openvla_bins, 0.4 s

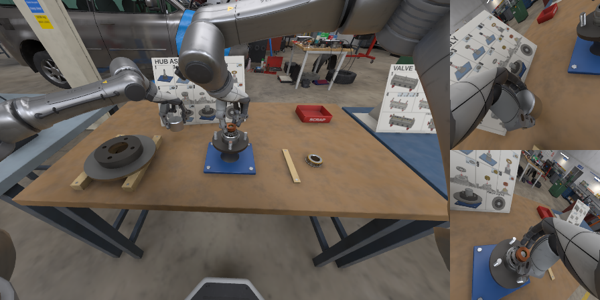R 18 -79 479, 0 74 67, 66 -50 56, 41, tips 14 22 134, 26 80 135, 7 80 135, -11 44 71. L -204 -115 630, 0 74 67, -67 50 -56, 52, tips 13 -14 134, 26 -82 135, 6 -83 135, -11 -47 60. Base. Camera 411, 0 -74 -67

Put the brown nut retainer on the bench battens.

128 129 128 128 128 128 102 128 128 128 128 128 128 128 128 128 128 128 128 126 150 150 128 128 128 93 128 127 129 128 128 128 128 128 128 128 128 128 128 128 128
